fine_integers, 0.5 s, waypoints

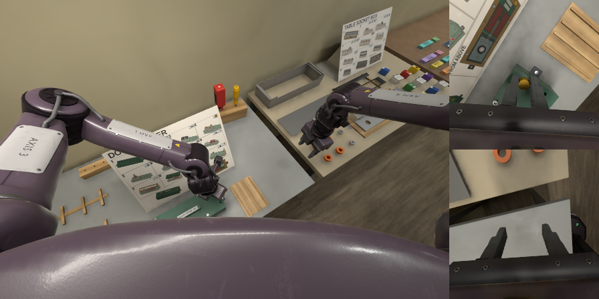R 495 -341 121, 0 0 -100, -93 -37 0, 58. L 331 39 84, 17 -10 -98, -50 -87 1, 18. Base. Head 0 60. Camera 124 -2 769, 49 0 -87, 0 -100 0
49506,-34135,12112,25957,-17684,-59,5786,33126,3917,8373,29656,-7936,2962,1763,0,0,0,-1,10487

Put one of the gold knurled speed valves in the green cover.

49495,-34113,12141,25959,-17688,-60,5786,33141,3927,7713,29657,-7924,2987,2764,7,6,-1,-5,10473
